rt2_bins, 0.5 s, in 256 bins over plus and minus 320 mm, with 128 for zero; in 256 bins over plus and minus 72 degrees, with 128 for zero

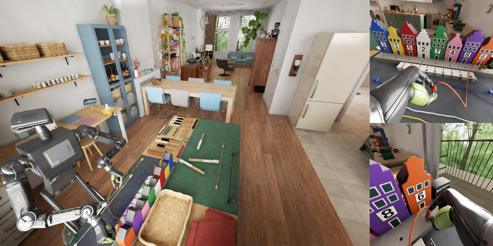R 690 -147 59, 49 36 -79, 66 -75 7, 1, tips 16 36 123, 16 58 125, 7 45 63, -10 43 56, -22 42 51. L 466 86 100, 33 -54 -77, -85 -53 1, 1, tips 15 -36 124, 16 -59 126, 7 -45 63, -10 -43 56, -22 -42 51. Base. Camera 1247 -374 1077, -37 78 -51, 91 42 -2

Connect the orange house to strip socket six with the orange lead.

0 128 128 127 128 128 128 255 128 132 126 129 124 126 128 128 128 128 128 128 128 128 128 128 128 128 128 128 128 255 128 128 128 128 128 128 128 128 128 128 128 128 128 128 128 128 128 128
